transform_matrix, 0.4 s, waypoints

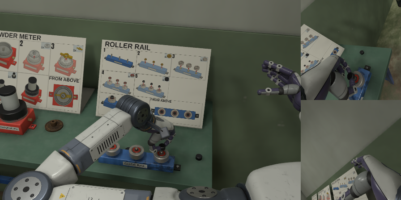R 499 -33 1179, 38 92 4, 87 -38 31, 96, tips 15 -12 123, 21 106 124, 4 106 125, -13 107 122, -28 104 102. L 437 268 958, 1 0 -100, -67 75 -1, 8, tips 18 -30 107, 18 -62 108, 6 -45 62, -10 -43 56, -22 -42 51. Base. Camera -279 346 1640, 82 -4 -57, -4 -100 2
right matrix: -0.298 0.875 0.382 0.499 0.083 -0.375 0.923 -0.033 0.951 0.307 0.040 1.179; gripper: 0.096; thumb: 0.015 -0.012 0.123; index: 0.021 0.106 0.124; middle: 0.004 0.106 0.125; ring: -0.013 0.107 0.122; little: -0.028 0.104 0.102
left matrix: -0.746 -0.666 0.006 0.437 -0.666 0.746 -0.004 0.268 -0.002 -0.007 -1.000 0.958; gripper: 0.008; thumb: 0.018 -0.030 0.107; index: 0.018 -0.062 0.108; middle: 0.006 -0.045 0.062; ring: -0.010 -0.043 0.056; little: -0.022 -0.042 0.051
base: 0.000 0.000 0.000

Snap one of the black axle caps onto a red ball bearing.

right matrix: -0.298 0.875 0.382 0.499 0.083 -0.375 0.923 -0.032 0.951 0.307 0.040 1.180
left matrix: -0.741 -0.672 0.000 0.437 -0.672 0.741 0.003 0.269 -0.002 0.003 -1.000 0.950; gripper: 0.000; thumb: 0.019 -0.045 0.100; index: 0.021 -0.047 0.100; middle: 0.007 -0.045 0.062; ring: -0.010 -0.043 0.055; little: -0.021 -0.042 0.051
